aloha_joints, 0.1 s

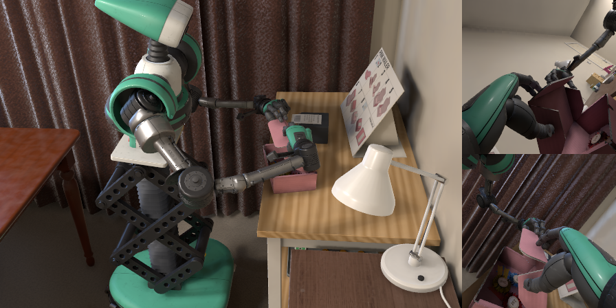R joints 56 43 -47 84 135 -78 -78, 471 -77 959, -17 63 -76, -16 75 65, 70, tips 16 5 125, 23 89 125, 7 90 126, -10 40 66, -22 39 59. L joints -1 34 -9 117 132 -40 -105, 444 71 953, 54 -75 -37, -1 43 -90, 68, tips 16 -5 124, 24 -88 125, 6 -88 126, -10 -40 66, -21 -39 60. Torso joints 234. Base. Camera 517 -1490 1798, -14 84 -52, 99 13 -5
[-0.022, 0.585, -0.154, 2.050, 2.308, -0.701, -1.839, 0.71, 0.016, -0.005, 0.124, 0.024, -0.088, 0.125, 0.006, -0.088, 0.126, -0.010, -0.040, 0.066, -0.021, -0.039, 0.060, 0.975, 0.743, -0.818, 1.463, 2.349, -1.360, -1.365, 0.73, 0.016, 0.005, 0.125, 0.023, 0.089, 0.125, 0.007, 0.090, 0.126, -0.010, 0.040, 0.066, -0.022, 0.039, 0.059, 0.234, 0.000, 0.000, 0.000]

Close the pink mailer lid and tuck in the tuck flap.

[0.015, 0.654, -0.189, 2.063, 2.276, -0.680, -1.765, 0.55, 0.015, -0.010, 0.124, 0.024, -0.088, 0.125, 0.006, -0.088, 0.126, -0.010, -0.040, 0.066, -0.021, -0.039, 0.060, 0.967, 0.748, -0.821, 1.471, 2.335, -1.368, -1.391, 0.57, 0.015, 0.008, 0.125, 0.024, 0.089, 0.125, 0.007, 0.083, 0.126, -0.010, 0.040, 0.066, -0.021, 0.039, 0.059, 0.234, 0.000, 0.000, 0.000]
